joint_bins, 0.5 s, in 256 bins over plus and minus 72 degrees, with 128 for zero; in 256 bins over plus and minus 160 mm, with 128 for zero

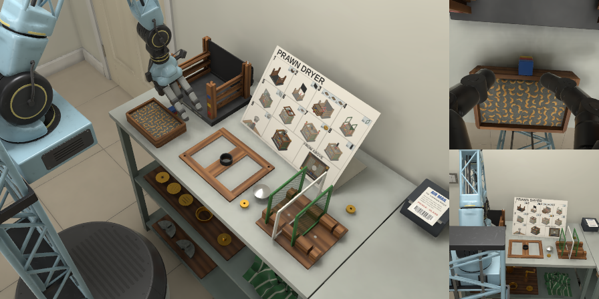R joints -5 32 -2 136 14 6 80, 527 19 90, 10 1 -99, -3 -100 -1, 59, tips 0 -50 176, 30 124 157, 0 32 178, -30 125 157. Torso joints 590. Camera -138 -921 1066, 47 48 -74, 71 -71 0

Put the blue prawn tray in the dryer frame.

129 128 129 128 128 128 128 59 128 136 127 128 128 128 128 118 126 128 127 129 128
